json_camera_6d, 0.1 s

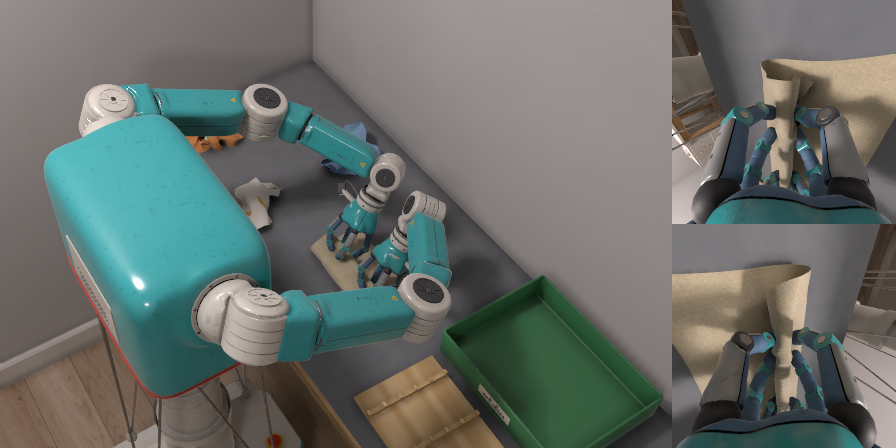R 74 138 1788, -48 76 44, -87 -48 -12, 19, tips 0 -16 123, 16 0 123, 0 16 123, -17 0 123. L 11 58 1854, -46 78 43, 12 -43 89, 24, tips 0 18 123, 18 0 123, 0 -19 123, -19 0 123. Base. Camera 1484, 2 -65 -76
{"right": {"position": [0.074, 0.138, 1.788], "rotation": [-0.119, 0.437, -0.891, -0.870, -0.478, -0.119], "gripper": 0.019, "thumb": [0.000, -0.016, 0.123], "index": [0.016, 0.000, 0.123], "middle": [0.000, 0.016, 0.123], "ring": [-0.017, 0.000, 0.123]}, "left": {"position": [0.011, 0.058, 1.854], "rotation": [-0.881, -0.462, -0.101, 0.122, -0.429, 0.895], "gripper": 0.024, "thumb": [0.000, 0.018, 0.123], "index": [0.018, 0.000, 0.123], "middle": [0.000, -0.019, 0.123], "ring": [-0.019, 0.000, 0.123]}, "base": [0.000, 0.000, 0.000]}

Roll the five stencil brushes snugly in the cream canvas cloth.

{"right": {"position": [0.076, 0.141, 1.795], "rotation": [-0.082, 0.382, -0.921, -0.835, -0.530, -0.145], "gripper": 0.018, "thumb": [0.000, -0.016, 0.123], "index": [0.016, 0.000, 0.123], "middle": [0.000, 0.016, 0.123], "ring": [-0.017, 0.000, 0.123]}, "left": {"position": [0.013, 0.062, 1.860], "rotation": [-0.848, -0.514, -0.131, 0.085, -0.376, 0.923], "gripper": 0.023, "thumb": [0.000, 0.018, 0.123], "index": [0.018, 0.000, 0.123], "middle": [0.000, -0.020, 0.123], "ring": [-0.018, 0.000, 0.122]}, "base": [0.000, 0.000, 0.000]}
